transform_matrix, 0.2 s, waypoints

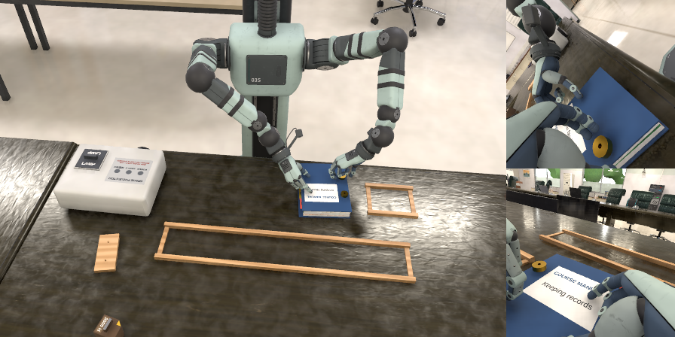R 496 142 44, -3 65 -76, 100 7 2, 38, tips 17 5 105, 14 75 106, 5 37 61, -8 34 54. L 463 261 52, 1 1 -100, -8 100 1, 41, tips 12 -12 104, 20 -66 105, 5 -67 105, -8 -34 55. Base. Camera 1559 -21 1170, -71 -1 -71, -2 100 0
right matrix: -0.065 0.998 -0.026 0.496 0.753 0.066 0.655 0.142 0.655 0.023 -0.755 0.044; gripper: 0.038; thumb: 0.017 0.005 0.105; index: 0.014 0.075 0.106; middle: 0.005 0.037 0.061; ring: -0.008 0.034 0.054
left matrix: -0.997 -0.079 0.008 0.463 -0.079 0.997 0.006 0.261 -0.008 0.005 -1.000 0.052; gripper: 0.041; thumb: 0.012 -0.012 0.104; index: 0.020 -0.066 0.105; middle: 0.005 -0.067 0.105; ring: -0.008 -0.034 0.055
base: 0.000 0.000 0.000

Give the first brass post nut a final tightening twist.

right matrix: -0.064 0.997 -0.032 0.494 0.760 0.069 0.646 0.142 0.647 0.017 -0.762 0.036; thumb: 0.012 0.005 0.105; index: 0.012 0.074 0.106
left matrix: -0.997 -0.079 0.007 0.462 -0.079 0.997 0.006 0.259 -0.007 0.005 -1.000 0.049; thumb: 0.012 -0.014 0.104; index: 0.020 -0.065 0.105
